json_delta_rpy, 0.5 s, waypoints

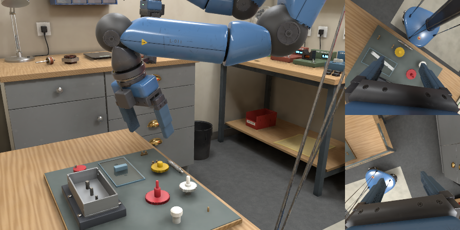R 619 -196 290, 8 2 -100, 56 -83 3, 94. L 480 266 136, -22 -24 -95, -90 42 10, 94. Base. Camera 267 942 400, 22 -92 -31, -97 -23 -1

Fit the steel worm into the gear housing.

{"right": {"position": {"x": 0.0, "y": -0.3, "z": -0.1}}, "left": {"position": {"x": -40.2, "y": -43.8, "z": -73.8}, "rotation": {"roll": -11.8, "pitch": -0.8, "yaw": -21.0}}, "base": {"forward": 0.1, "left": 0.1, "turn_left": 0.0}}
